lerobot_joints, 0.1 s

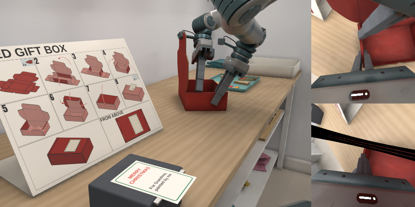R joints 60 15 -92 80 85 -51 30, 549 100 83, -11 51 -85, 44 -74 -51, 0. L joints 55 20 -105 107 27 -92 124, 494 82 39, 40 20 -89, 44 -90 0, 9. Torso joints 846. Base. Camera 298 1039 315, 39 -87 -29, -91 -41 0
{"right_j1.pos": 59.9, "right_j2.pos": 15.3, "right_j3.pos": -91.9, "right_j4.pos": 79.7, "right_j5.pos": 84.9, "right_j6.pos": -51.0, "right_j7.pos": 30.1, "right_grip.pos": 0, "left_j1.pos": 54.8, "left_j2.pos": 19.9, "left_j3.pos": -104.9, "left_j4.pos": 106.8, "left_j5.pos": 27.1, "left_j6.pos": -91.8, "left_j7.pos": 124.5, "left_grip.pos": 7, "t1.pos": 845.6, "forward.pos": 0.0, "left.pos": 0.0, "turn_left.pos": 0.0}

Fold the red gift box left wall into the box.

{"right_j1.pos": 59.8, "right_j2.pos": 15.4, "right_j3.pos": -92.4, "right_j4.pos": 79.7, "right_j5.pos": 84.1, "right_j6.pos": -51.0, "right_j7.pos": 30.5, "right_grip.pos": 0, "left_j1.pos": 54.3, "left_j2.pos": 19.8, "left_j3.pos": -105.2, "left_j4.pos": 105.5, "left_j5.pos": 27.0, "left_j6.pos": -90.4, "left_j7.pos": 124.1, "left_grip.pos": 0, "t1.pos": 842.9, "forward.pos": 0.1, "left.pos": -0.1, "turn_left.pos": 0.0}
